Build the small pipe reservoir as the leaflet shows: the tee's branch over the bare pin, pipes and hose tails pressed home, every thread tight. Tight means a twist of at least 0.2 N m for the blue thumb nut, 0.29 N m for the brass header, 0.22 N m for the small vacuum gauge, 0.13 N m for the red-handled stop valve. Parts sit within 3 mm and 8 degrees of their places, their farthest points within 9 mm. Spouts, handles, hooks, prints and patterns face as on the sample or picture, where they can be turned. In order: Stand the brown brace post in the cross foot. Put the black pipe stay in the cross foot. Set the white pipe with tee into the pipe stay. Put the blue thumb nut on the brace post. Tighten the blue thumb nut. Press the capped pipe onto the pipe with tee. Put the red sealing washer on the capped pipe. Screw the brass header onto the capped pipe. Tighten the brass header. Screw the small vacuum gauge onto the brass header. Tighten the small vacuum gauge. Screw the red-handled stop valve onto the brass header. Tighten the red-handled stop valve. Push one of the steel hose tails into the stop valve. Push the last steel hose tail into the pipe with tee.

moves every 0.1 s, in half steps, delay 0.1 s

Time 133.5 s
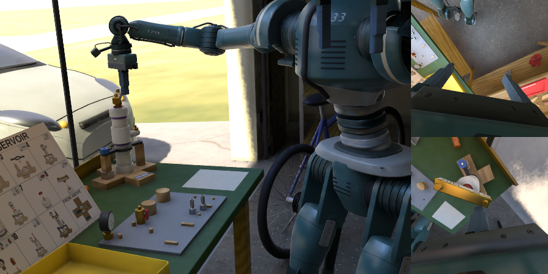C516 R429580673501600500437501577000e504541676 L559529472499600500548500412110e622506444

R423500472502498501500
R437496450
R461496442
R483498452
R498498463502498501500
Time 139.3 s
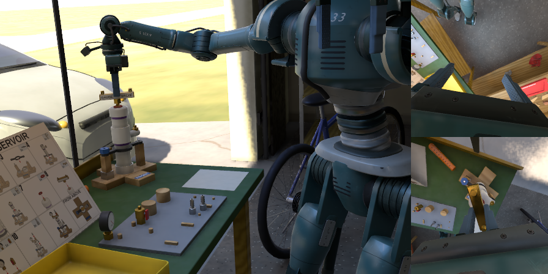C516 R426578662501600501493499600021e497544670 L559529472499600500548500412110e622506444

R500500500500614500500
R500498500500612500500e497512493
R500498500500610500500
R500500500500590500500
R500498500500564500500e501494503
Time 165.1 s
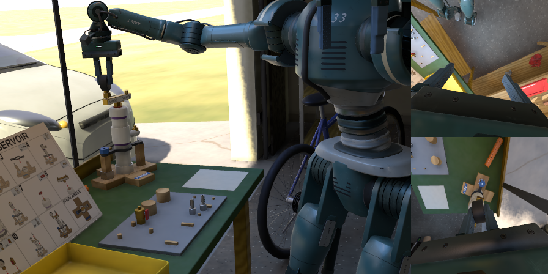C516 R420568653501600500401501512022e489537662 L559529471499600500548500412110e622506444

R499508502
R499500502
R500496500500502500500
R500494500
hold
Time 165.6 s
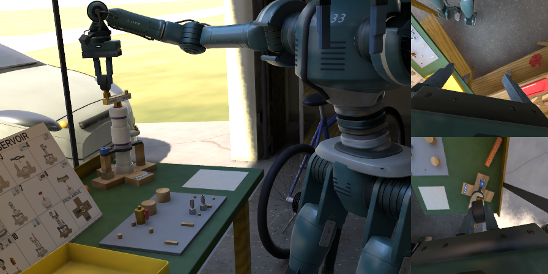C516 R420568653501600500401501514022e489537662 L559529472499600500548500412110e622506444

hold
hold
R502500501500522500500
R502504501500550500500
R502504501500580500500
R502504501501602498500
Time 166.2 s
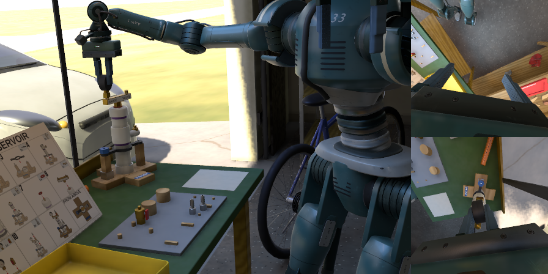C516 R420568653501600500407501537022e489537662 L559529472499600500548500412110e622506444

R502504501501612498500
R502504501500612500500
R502504501501614498500
R502504501499614497500
R503504499498614499500
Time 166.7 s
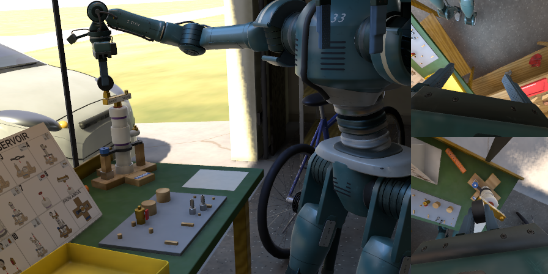C516 R419568653501600501482499598022e489538662 L559529472499600500548500412110e622506444

R503504499498614499500
R503504499498614499500
R503504499498616499500
R503504499498616499500
R501504498498614499500
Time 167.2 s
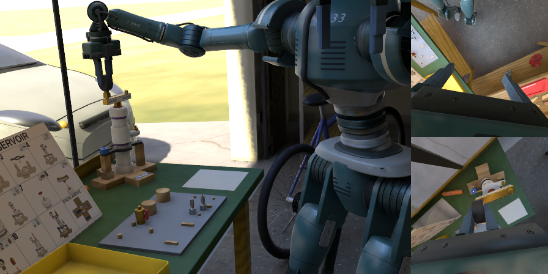C516 R420568653501600501576499565022e489539662 L559529472499600500548500412110e622506444

R501504498498614499500
R501504498498614499500
R501504498498614499500
R501504498498612499500
R501504498500614500500
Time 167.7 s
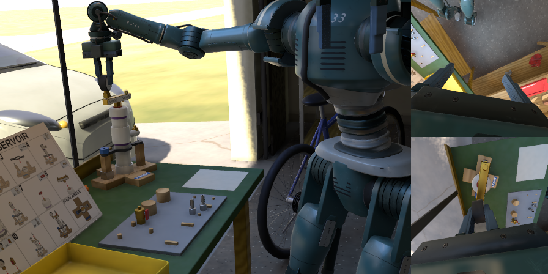C516 R420568653502600501595499468022e488540661 L559529472499600500548500412110e622506444

R499504497500612500500
R498504499499590502500
R498504499499566502500
R498504499499536502500
R498504499499512502539
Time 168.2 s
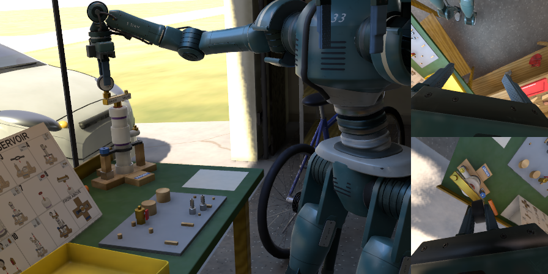C516 R420568653502600501542500409022e488542660 L559529472499600500548500412110e622506444

hold
hold
R500500500500500500500
hold
hold
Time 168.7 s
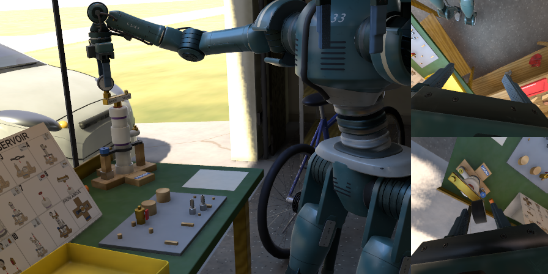C516 R420568653502600501540500408056e488542660 L559529472499600500548500412110e622506444

hold
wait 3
R500500500500476500500
R500498500500450500500
R500498500500422500500
R500500500500400500500
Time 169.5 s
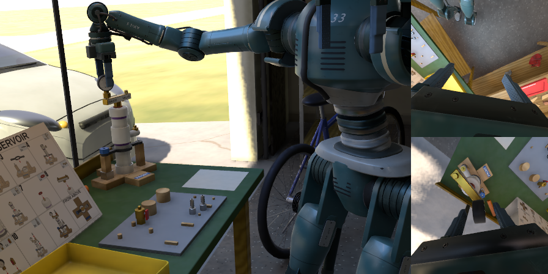C516 R420568653502600501556500417061e488541660 L559529472499600500548500412110e622506444

R499500502500390500500
R500500500499386502500
R500500500500386500500
R500500500500388500500
R498500499500386500500
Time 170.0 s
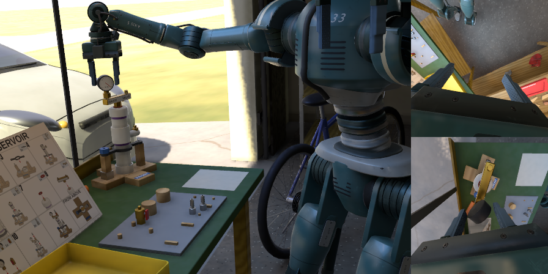C516 R420568653501600501600499500061e489540661 L559529472499600500548500412110e622506444

R500500500500386500500
R500500500500386500500
R500498500499386502500
R500500500499386502500
R500500500500386500500
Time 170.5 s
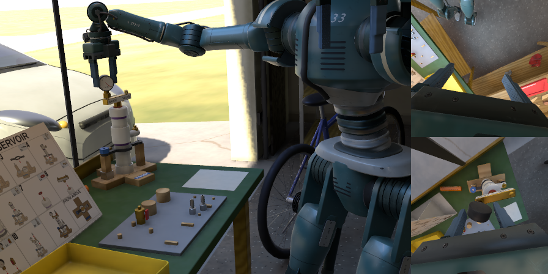C516 R420568653501600500551499586061e489538662 L559529472499600500548500412110e622506444

R500500500500384500500
R500500500500386500500
R500500500500386500500
R500500500500386500500
R500500500499386502500
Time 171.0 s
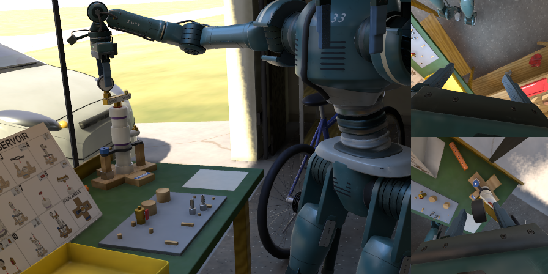C516 R420568653502600500451500587061e489537662 L559529472499600500548500412110e622506444

R500500500499386502500
R500500500500386500500
R500500500500386500500
R500500500500386500500
R500500500500386500500
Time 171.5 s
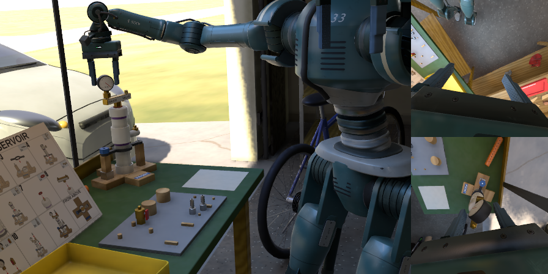C516 R420568653502600500400502502061e490536663 L559529472499600500548500412110e622506444

R500500500500386500500
R500500500500386500500
R500500500500386500500
R500500500500390500500
R500500500499410502500
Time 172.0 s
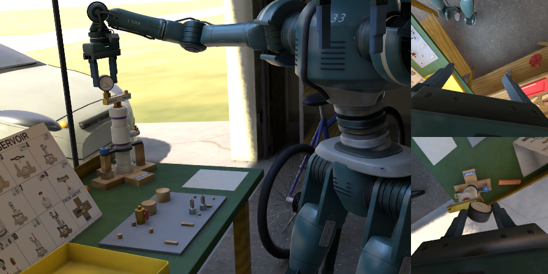C516 R420568653502600501448501415061e490536663 L559529472499600500548500412110e622506444

R500500500499432502500
R500500500500464500500
R500500500500488500460
R500500500500498500460
R500500500500500500460
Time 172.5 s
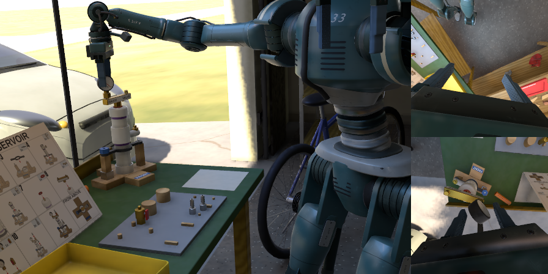C516 R420568653501600500496500400060e490535663 L559529472499600500548500412110e622506444

R500500500500500500460
R500500500500500500460
R500500500500500500466
hold
hold
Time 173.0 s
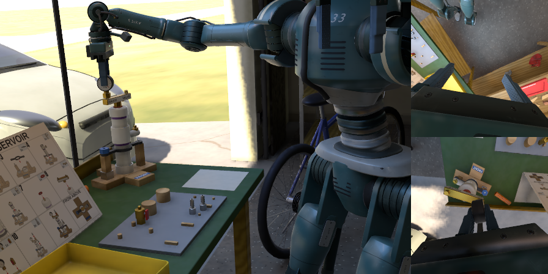C516 R420568653501600500496500400022e490535663 L559529472499600500548500412110e622506444

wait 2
R500502500500524500500
R500504500500550500500
R500504500500580500500
R500504500500602500500
R500504500500612500500
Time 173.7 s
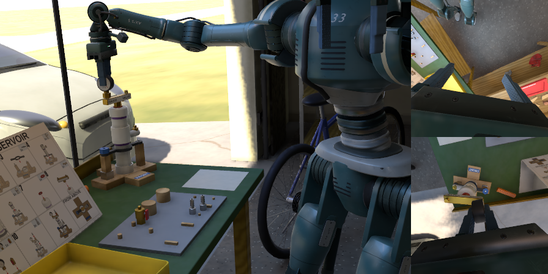C516 R420568653501600500464501407022e490535663 L559529472499600500548500412110e622506444

R500504500500614500500
R500504500498616499500
R500504500498614499500
R500504500498614499500
R500504500498614499500
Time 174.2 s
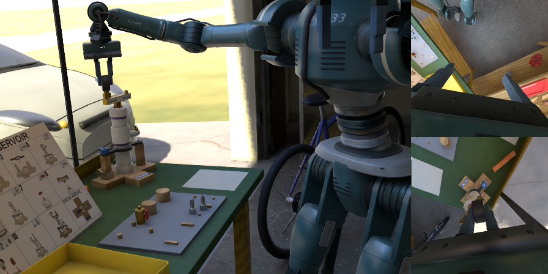C516 R420568653501600501401501483022e490536663 L559529472499600500548500412110e622506444

R500504500498614499500
R500504500498616499500
R500504500498616499500
R500504500498616499500
R500504500500614500500
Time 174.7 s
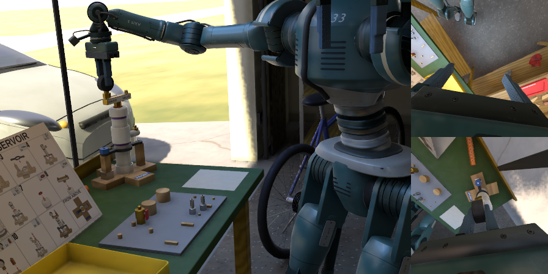C516 R420568653501600501436500576022e489537662 L559529472499600500548500412110e622506444

R500504500500616500500
R500504500498616499500
R500504500498614499500
R500504500500614500500
R500504500500616500500
